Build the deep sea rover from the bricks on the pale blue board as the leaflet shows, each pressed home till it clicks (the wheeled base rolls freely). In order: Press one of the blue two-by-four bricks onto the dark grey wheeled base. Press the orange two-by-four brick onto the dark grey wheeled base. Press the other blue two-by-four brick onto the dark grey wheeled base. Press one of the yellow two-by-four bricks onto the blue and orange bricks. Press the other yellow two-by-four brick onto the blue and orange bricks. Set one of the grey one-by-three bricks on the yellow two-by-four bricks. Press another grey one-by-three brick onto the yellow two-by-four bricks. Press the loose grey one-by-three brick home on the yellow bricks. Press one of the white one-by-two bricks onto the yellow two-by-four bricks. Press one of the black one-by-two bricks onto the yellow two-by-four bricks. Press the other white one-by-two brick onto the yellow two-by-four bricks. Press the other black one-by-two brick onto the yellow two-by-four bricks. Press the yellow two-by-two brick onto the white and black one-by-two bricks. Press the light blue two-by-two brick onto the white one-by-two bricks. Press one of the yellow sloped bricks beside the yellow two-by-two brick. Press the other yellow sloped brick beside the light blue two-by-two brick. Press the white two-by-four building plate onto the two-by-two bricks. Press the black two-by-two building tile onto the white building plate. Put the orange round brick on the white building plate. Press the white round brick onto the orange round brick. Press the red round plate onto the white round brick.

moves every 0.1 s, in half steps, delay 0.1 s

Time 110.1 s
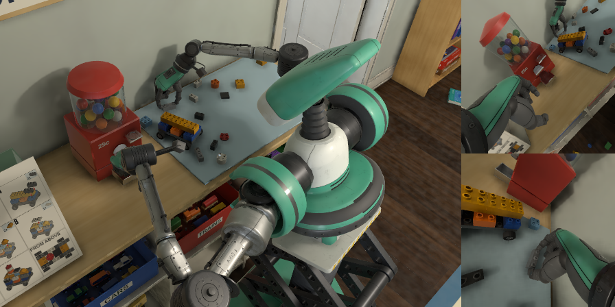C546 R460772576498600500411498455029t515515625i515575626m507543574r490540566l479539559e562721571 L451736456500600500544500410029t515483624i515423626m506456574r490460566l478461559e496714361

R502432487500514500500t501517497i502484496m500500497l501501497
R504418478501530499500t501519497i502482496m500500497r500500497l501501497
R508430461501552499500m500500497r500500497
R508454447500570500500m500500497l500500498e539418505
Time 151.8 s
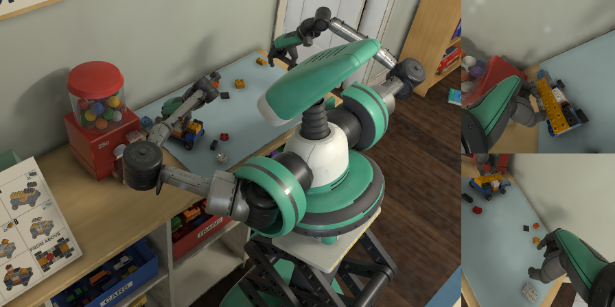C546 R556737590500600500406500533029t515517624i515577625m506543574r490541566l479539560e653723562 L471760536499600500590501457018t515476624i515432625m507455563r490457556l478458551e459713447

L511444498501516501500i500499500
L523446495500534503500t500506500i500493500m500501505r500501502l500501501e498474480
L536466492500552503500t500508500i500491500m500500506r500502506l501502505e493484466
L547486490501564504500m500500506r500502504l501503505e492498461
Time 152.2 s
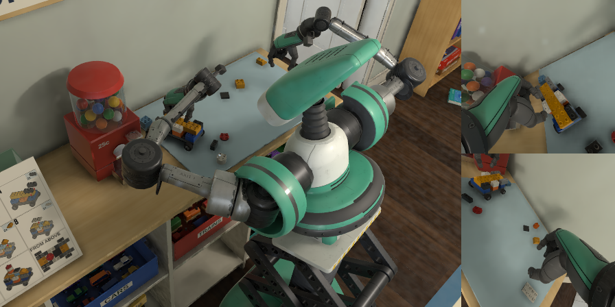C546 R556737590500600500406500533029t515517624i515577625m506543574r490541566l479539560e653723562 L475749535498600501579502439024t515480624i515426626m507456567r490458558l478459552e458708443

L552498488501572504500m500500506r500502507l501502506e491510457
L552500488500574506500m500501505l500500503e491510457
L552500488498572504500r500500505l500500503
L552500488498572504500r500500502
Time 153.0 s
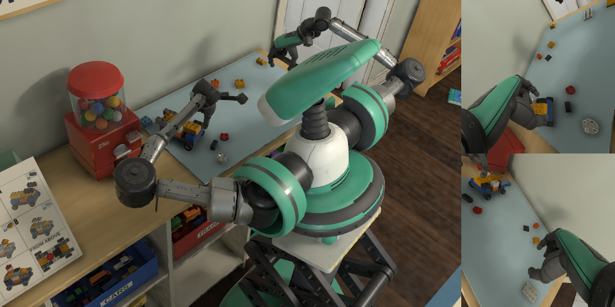C546 R556737590500600500406500533029t515517624i515577625m506543574r490541566l479539560e653723562 L494749531491600503496503400029t514484624i515423625m507457574r490460566l479461559e456712432

L534556493498550504500e500524503
L522572494499532501500e499530499
L512570495499516501500
L504550499
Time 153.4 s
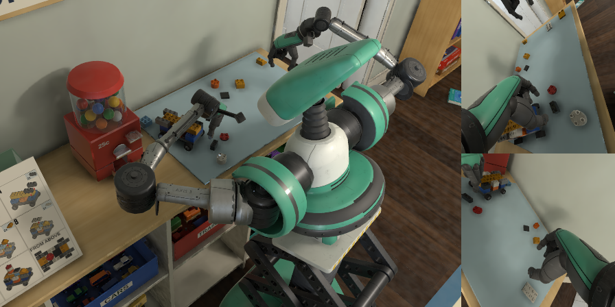C546 R556737590500600500406500533029t515517624i515577625m506543574r490541566l479539560e653723562 L501761530490599504465500406029t514484624i515423625m507457575r490460566l479461559e456717432

L501526499
L500508500
hold
L500498500
L500502500
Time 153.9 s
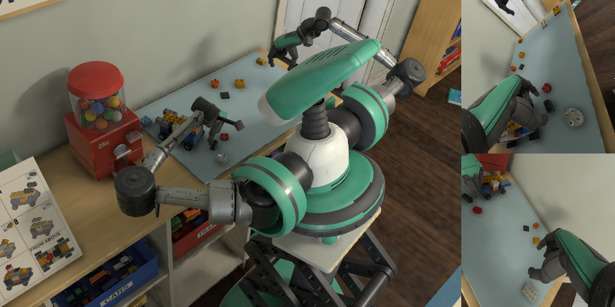C546 R556737590500600500406500533029t515517624i515577625m506543574r490541566l479539560e653723562 L501766530489599504464500407029t515484624i515423625m507457575r490460566l479461559e456720432

L500514500
L499528499t500497500i500503500
L499536499t500495500i500505500
L500532500i500506500
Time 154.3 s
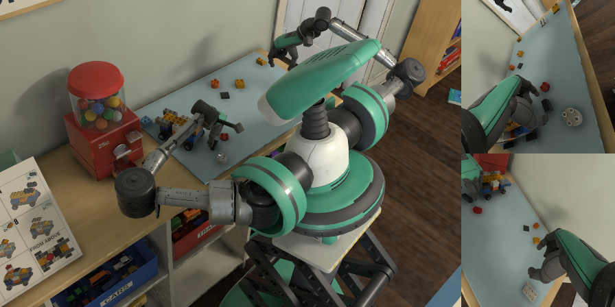C546 R556737590500600500406500533029t515517624i515577625m506543574r490541566l479539560e653723562 L501770530489599504464500407027t515483624i515424625m507457575r490460566l479461559e456722432

L500520500t500495500i500506500
Lt500496500i500506500
Lt500496500i500506500
Lt500496500i500506500
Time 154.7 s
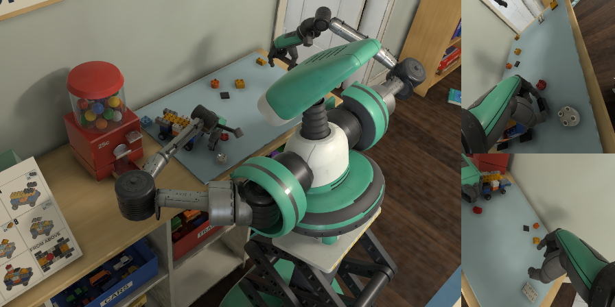C546 R556737590500600500406500533029t515517624i515577625m506543574r490541566l479539560e653723562 L501773530489599504464500407018t515477624i515431626m507457575r490460566l479461559e456724432

Lt500499500i500502500
L500496500t501493499i501507498m500500499r500500499l500500499
L500480500t501487497i502513496m500500497r500500497l500500497
L500460500t502482495i503517494
L499432499500496500500m500500497r500500497l501500497
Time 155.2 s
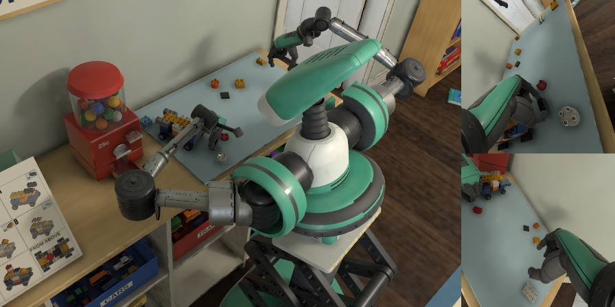C546 R556737590500600500406500533029t515517624i515577625m506543574r490541566l479539560e653723562 L501772530489599504464500407016t515476625i515434625m507457573r490460565l479461558e456723432

L494412500499490499500t501482495i502517495m500500497r500500497l501499498e499456499
L486402502500470497500i502517495m500500497l501499498e501448501
L479408503500450497500m500500497r500500497l500500498e504448507
L473436500500436497500e504458507
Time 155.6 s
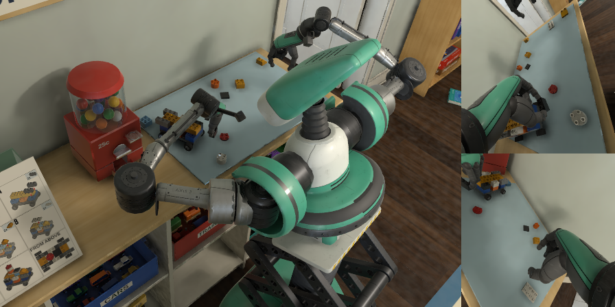C546 R556737590500600500406500533029t515517624i515577625m506543574r490541566l479539560e653723562 L499753530490599503478501402015t515475624i515434625m507456569r490460561l479460555e456713432

L469468501500430497500m500500497r500499497l500500498
L467490503499428499500
L467498503499426499500t502483496m500500497r500499498l500499498
L469500501499426499500
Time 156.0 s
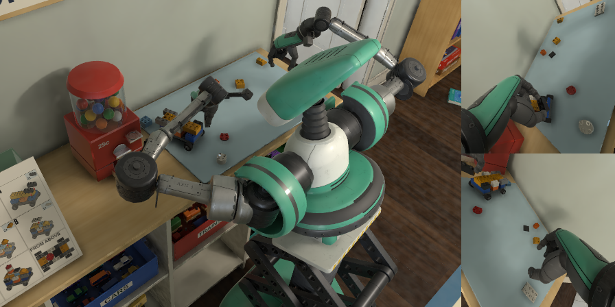C546 R556737590500600500406500533029t515517624i515577625m506543574r490541566l479539560e653723562 L493747530492600499527501404015t515475624i515434625m507456566r490459558l479460553e457708436

L469500501499426501500m500499498r500499499l500499499e512478543
L466500501497426503500e515474546
L467502503497428503500e516478547
L472508501497434503500m500499499r499499499l500499499
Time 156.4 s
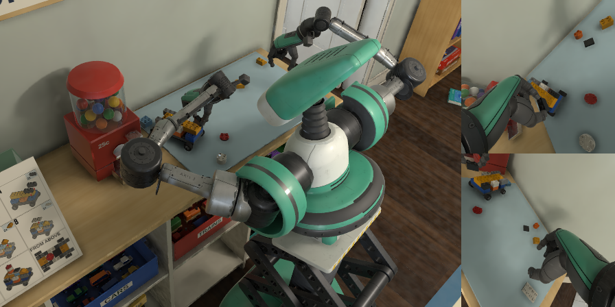C546 R556737590500600500406500533029t515517624i515577625m506543574r490541566l479539560e653723562 L487747530494600495566500425015t515475624i515434625m507456564r490459557l478459551e459705443

L476514500498444504500
L484526501498464504500
L493534501499484501500
L499526499
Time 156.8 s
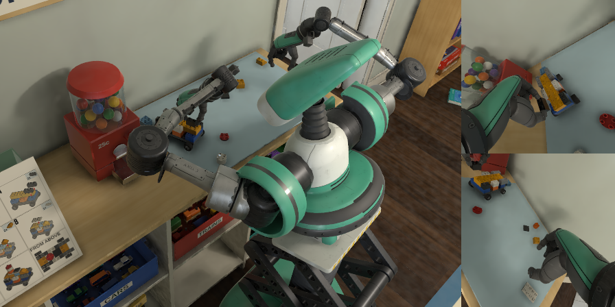C546 R556737590500600500406500533029t515517624i515577625m506543574r490541566l479539560e653723562 L482750530495600492590501456016t515475624i515434625m507455563r490458556l478458551e461704451

hold
hold
hold
L497502497
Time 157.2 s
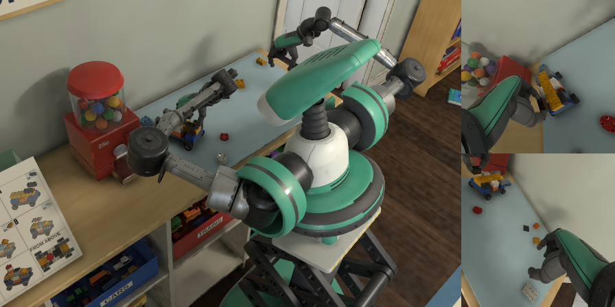C546 R556737590500600500406500533029t515517624i515577625m506543574r490541566l479539560e653723562 L482753530495599491591500458016t515475624i515434625m507455563r489458556l478458551e461706451

L495508494500502500500
L496516493
L500520494500502500500
L500522497500502500500
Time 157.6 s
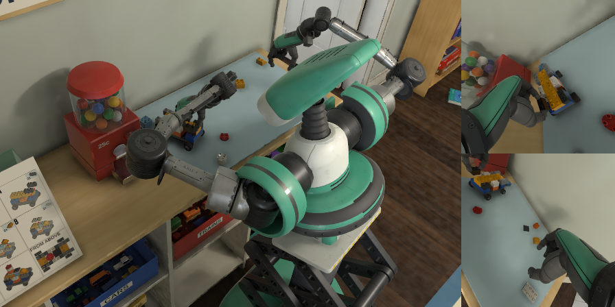C546 R556737590500600500406500533029t515517624i515577625m506543574r490541566l479539560e653723562 L481755529495599491590501457016t515475624i515434625m507455563r489458556l478458551e461707450

L500520500
L501514501500502500500
L503508503
L501506504
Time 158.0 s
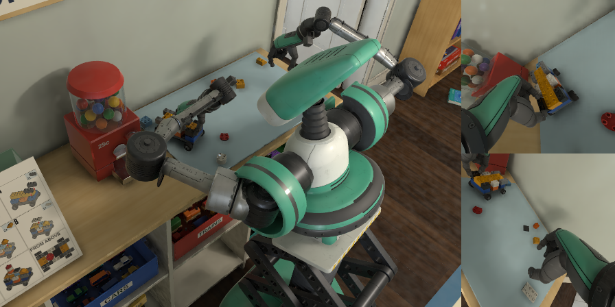C546 R556737590500600500406500533029t515517624i515577625m506543574r490541566l479539560e653723562 L481759529495599491590501456016t515475624i515434625m507455563r489458556l478458551e460709450

hold
L500506503
L501508501
L501512499e500498500
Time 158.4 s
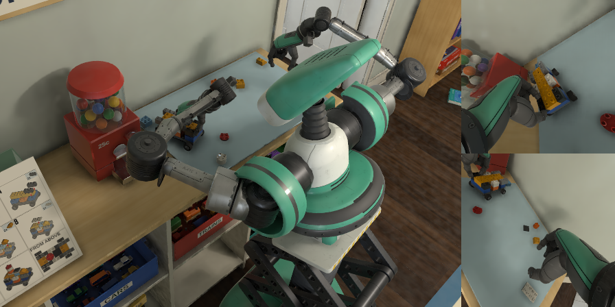C546 R556737590500600500406500533029t515517624i515577625m506543574r490541566l479539560e653723562 L481760530495599491590501456016t515475624i515434625m507455563r489458556l478458551e460709451

L500518497
L500516497
hold
hold
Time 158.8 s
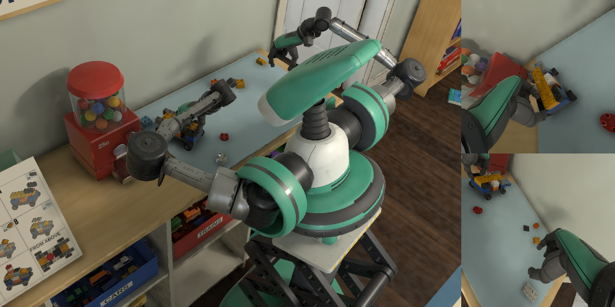C546 R557737590500600500406500533029t515517624i515577625m506543574r490541566l479539560e653723562 L481761530494599492590501456016t515475624i515434625m507455563r489458556l478458551e460709451

hold
R484506512500494500500 L500504500
R469512525500484500500 L500498500t501487497i502513497r500499500
R446520541500474500500 L500496500t500495499i501504499r500499500
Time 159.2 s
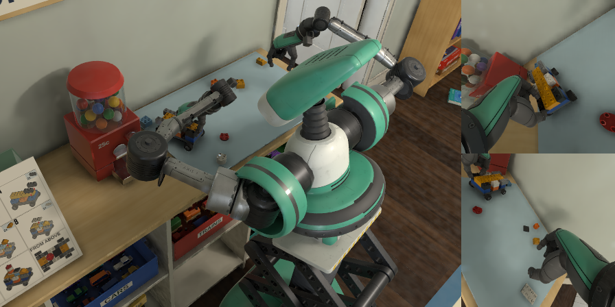C546 R555737591500600500405500531029t515517624i515577625m506543574r490541566l479539560e653722562 L482760530495599491590501456016t515475624i515434625m507455563r489458556l478458551e460709451

R431526555500466500500 L500490500t500501500i500499500r500501500
R416530565500460503500 L499472499t500501500i500499500r500501500
R409538569500456503500 L499450499i500501500
R413550565501458504500e409468548 L496422493500502500500i500501500
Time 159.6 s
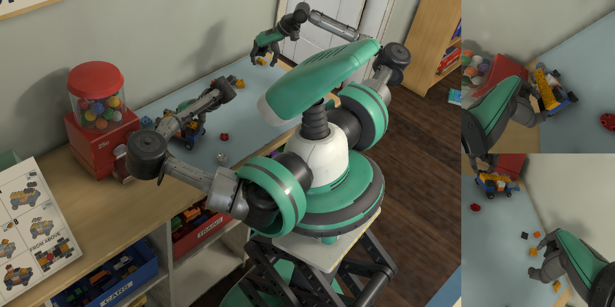C546 R540743602499600500400499507029t515517624i515577625m506543574r490541566l479539560e642716571 L481757530495599491590501455018t515477624i515432625m507455563r490458556l478458551e460708451

R425566557503464503500e413480538 L491402481501506499500t500504500i500495500m500501504r500501502l500501501
R448576541503474503500e438496524 L478396452500512497500t500508500i500490500m500501506r500501506l501502505
R468582524501484501500 L468410423502518496500t500506500r500501505l500502504
R485568511501492501500 L457436399502524496500i500494500m499500506l501502506e480498362
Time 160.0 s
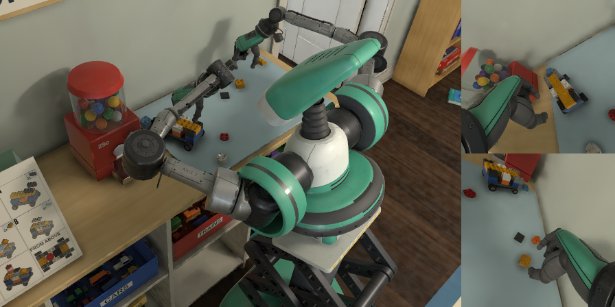C546 R526756613498600500401499484029t515517624i515577625m506543574r490541566l479539560e624711579 L479738523496600492587500450026t515482624i515426625m507456567r490459560l478460553e460701444

R494550503 L450466383503530494500m499500505r500500502e491518338
R500526500 L448486374503532494500m500501505r500500502l501500504
L447496373503532494500r500500502
L445498374502530496500m500500501r500500502
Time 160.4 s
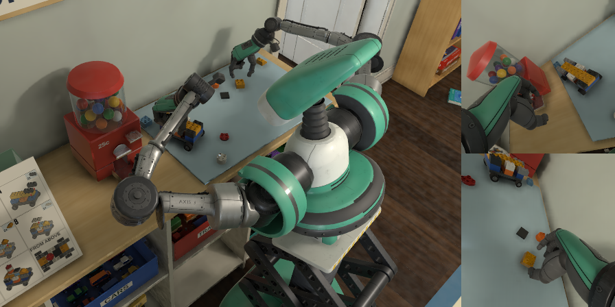C546 R525765614498600501402498482029t515517624i515577625m506543574r490541566l479539560e621713580 L469732499497600496575499433029t515483624i515423625m506456574r490459563l479461558e458704413

L446500376502530496500r500500502l500500501
L446500376504532496500r500500502
L446500376504532496500
L449500384503528497500e595538403
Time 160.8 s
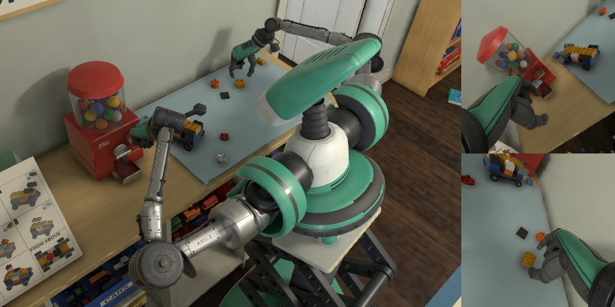C546 R525765614498600501402498482029t515517624i515577625m506543574r490541566l479539560e621713580 L459732474499600499558500418029t515483624i515423625m506456574r490459565l478461560e473714379

R500500500 L455506400501524499500
L471520435501516499500
L485530468500508500500
L496524490
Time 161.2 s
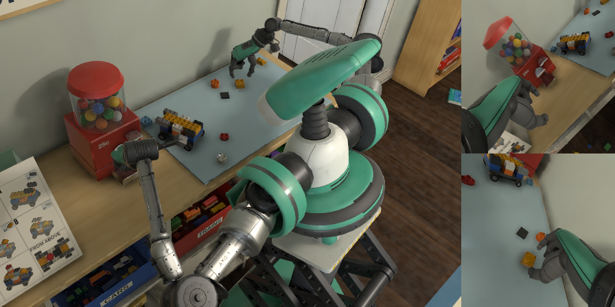C546 R525765614498600501402498482029t515517624i515577625m506543574r490541566l479539560e621714580 L452734456500600501545501411029t515483624i515423625m506456574r490459566l478461560e490721364

hold
L500502500
hold
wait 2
R500516500
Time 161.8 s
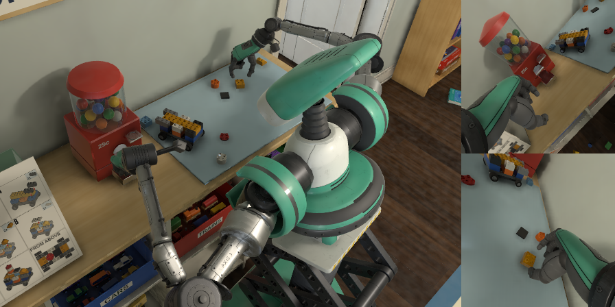C546 R525765614498600501402498482029t515517624i515577625m506543574r490541566l479539560e621713580 L451737456500600500545500411029t515483624i515423625m506456574r490459566l478461560e492721363

R497530500t500503500i500498500
R497538500t500505500i500495500
R497532500
R500520500t500504500i500495500
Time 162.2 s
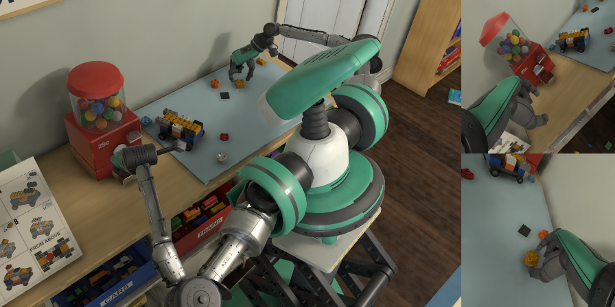C546 R524771614498600501402498482024t515520624i515574625m506543574r490541566l479539560e621715580 L451737456500600500545500411029t515483624i515423625m506456574r490459566l478461560e492721363

Rt500504500i500495500
R501500499499500501500
Rt500503500i500495500
Rt500504500i500495500
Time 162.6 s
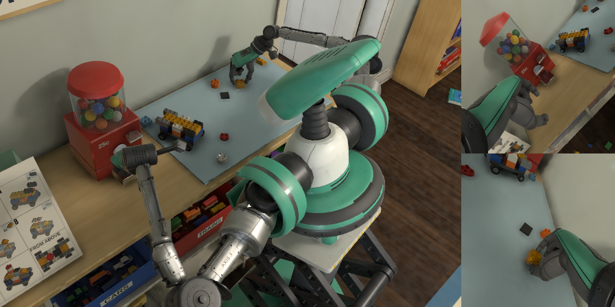C546 R524773614498600500402498482017t515524624i515569625m506543574r490541566l479539560e621716580 L451737456500600500545500411029t515483624i515423625m506456574r490459566l478461560e492721363

R500496500i500498500
R500478500i500496499
R497458497t501510498i501489497m500500498r500500498l500500498
R488434481501504499500t501516496i502482495m501500497r500500497l501500497
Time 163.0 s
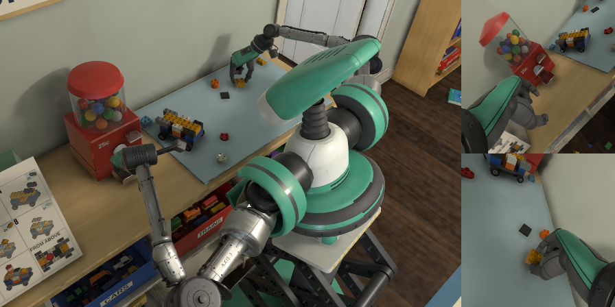C546 R524770614498600500402498482016t515525625i515568625m506543574r490541566l478539560e621715580 L451737456500600500545500411029t515483624i515423625m506456574r490459566l478461560e492721363

R474424459501510499500t502517495
R453438427500520500500t502519495i503482495m500500497r500500497l501501497e499474499
R438466402500526500500m500500497r500500497e487474501
R429482389500530500500m500500497l500500498e476470503
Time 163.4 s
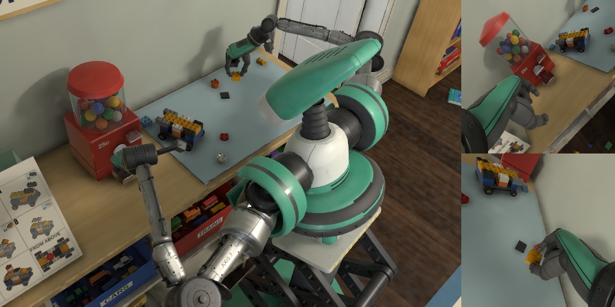C546 R518758603498600501400498491014t515526624i515567625m507543570r490541562l479540556e621712580 L451737456500600500545500411029t515483624i515423625m506456574r490459566l478461560e492721363

R426484386500530500500m500500497r500500497l500500498e462466505
R429486386500530500500e447464505
R429486386499530501500m500500497r500501497l500501498e432460502
R428484388499532501500e418458499
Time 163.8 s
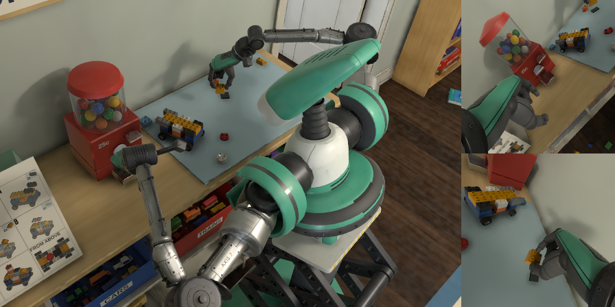C546 R501754577498600501401498514014t515526624i516567625m507543566r490541559l479540553e610703580 L451737456500600500545500411029t515483624i515423625m506456574r490459566l478461560e492721363

R426484389499532501500e403452491
R428486388499532501500m500501498r499501498l500501498e392454482
R428484388499530501500e387452471
R433486396499528501500
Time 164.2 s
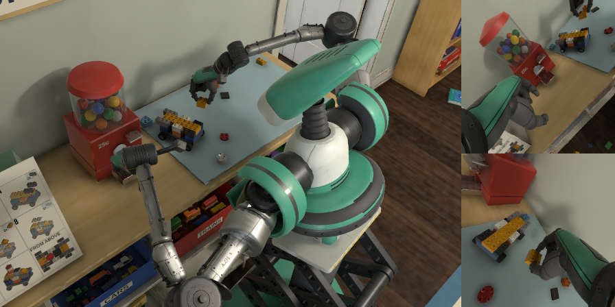C546 R489752556499600500405499532015t515526624i516567625m507544564r490542557l478541552e595695578 L451737456500600500545500411029t515483624i515423625m506456574r490459566l478461560e492721363

R441486408500524503500m500501499r500501499
R460504439500518500500
R480518466500510500500
R493518490
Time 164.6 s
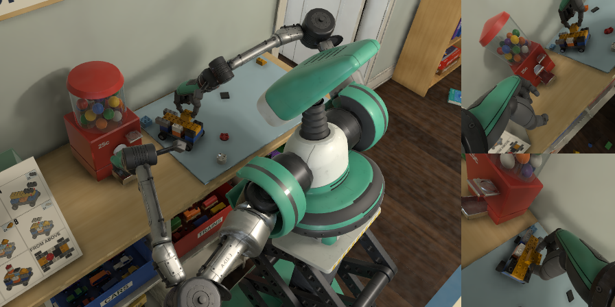C546 R478752539499600499411499546015t515526624i516567625m507545563r490543556l478542551e574690570 L451737456500600500545500411029t515483624i515423625m506456574r490459566l478461560e492722363

hold
R500500500
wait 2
R500502497
R499504496
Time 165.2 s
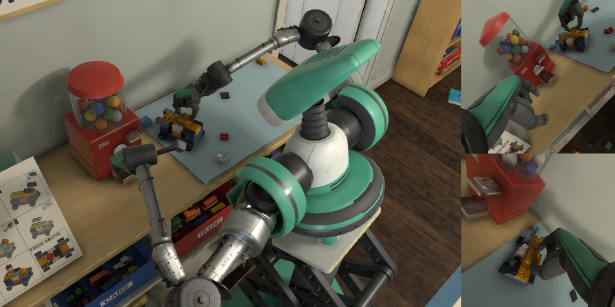C546 R478753538498600499411499546015t515526624i516567625m507545563r490543556l478542551e574690570 L451737456500600500545500411029t515483624i515423625m506456574r490459566l478461560e492722363

R499506499500498500500
R499504501
R500504503
R500504503
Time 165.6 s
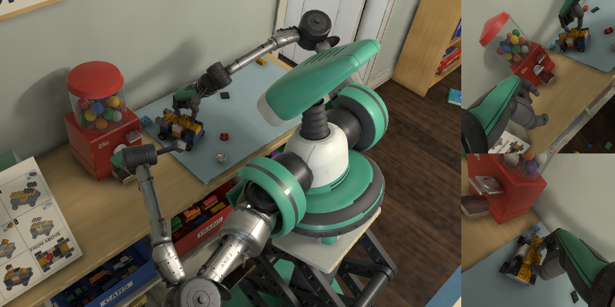C546 R477754538499600499411499546015t515526624i516567625m507545563r490543556l478542551e573691570 L451737456500600500545500411029t515483624i515423625m506456574r490459566l478461560e492722363

R501506501
R501508501e499498499
R503512500e499498499
R501516499
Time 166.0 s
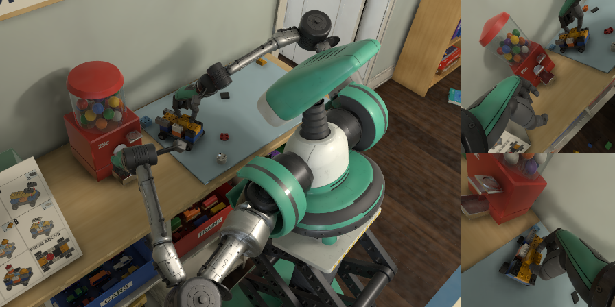C546 R477754539498600499411499546015t515526624i516567625m507545563r490543556l478542551e573690570 L451737456500600500545500411029t515483624i515423625m506456574r490459566l478461560e492721363

R501522499
R501524499
hold
R503518500
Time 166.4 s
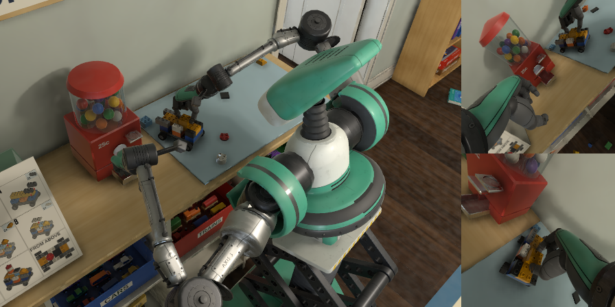C546 R477756538498600499411498546015t515526624i516567625m507545563r490543556l478542551e573691570 L452737456500600500545500411029t515483624i515423625m506456574r490459566l478461560e492721363

hold
hold
hold
hold
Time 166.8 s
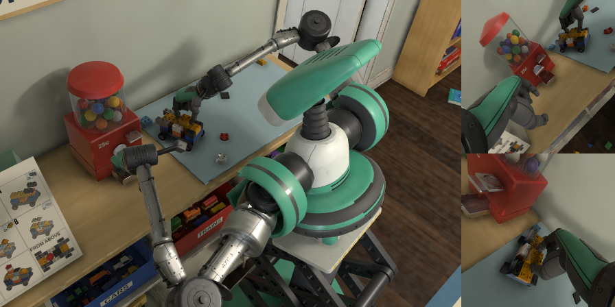C546 R477756538498600499411498546015t515526624i516567625m507545563r490543556l478542551e573691570 L452737456500600500545500411029t515483624i515423625m506456574r490459566l478461560e492721363

R501508501
R501500501
R500494500
R500490500
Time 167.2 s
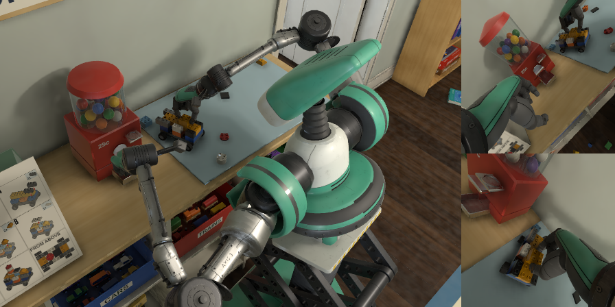C546 R477756538498600499411499546015t515526624i516567625m507545563r490543556l478542551e573691570 L451737456500600500545500411029t515483624i515423625m506456574r490459566l478461560e492721363

R500490500
hold
hold
hold
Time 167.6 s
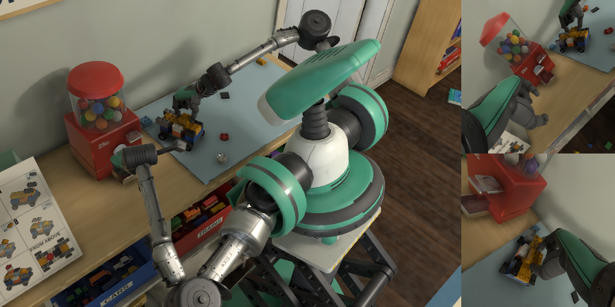C546 R477754538498600499411499546015t515526624i516567625m507545563r490543556l478542551e573691570 L451737456500600500545500411029t515483624i515423625m506456574r490459566l478461560e492721363

R502498496500502500500
R503498492
R502500493
R501504499
R500506503
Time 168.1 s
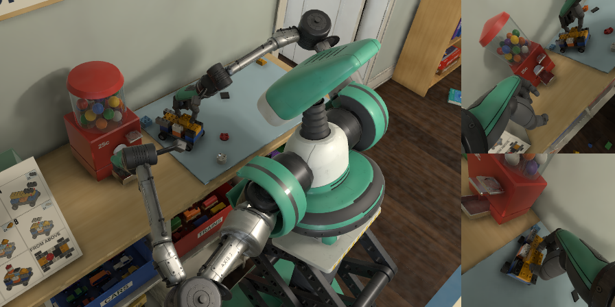C546 R478754537498600499411499546015t515526624i516567625m507545563r490543556l478542551e573690570 L451737456500600500545500411029t515483624i515423625m506456574r490459566l478461560e492721363

R500506503
R500506503
R500506500
R500508500
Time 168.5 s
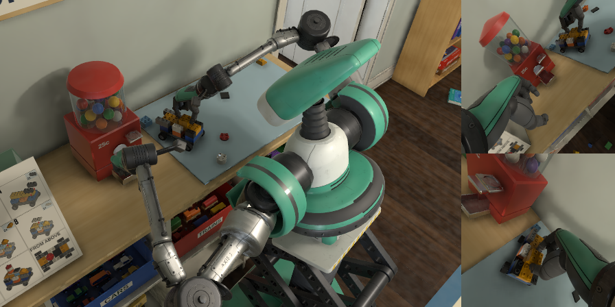C546 R478755538499600499411499546015t515526624i516567625m507545563r490543556l478542551e573691570 L451737456500600500545500411029t515483624i515423625m506456574r490459566l478461560e492721363

R501512499
R501516499
R501520499
R501520499
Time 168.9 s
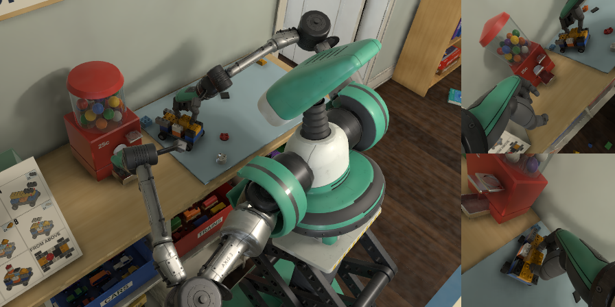C546 R478756538497600499411498546015t515526624i516567625m507545563r490543556l478542551e573691570 L452737456500600500545500411029t515483624i515423625m506456574r490459566l478461560e492721363

hold
hold
R501520499t504527490i504474490r500500501l500500501e497502500
R501522499t505535485i505466485e493498495
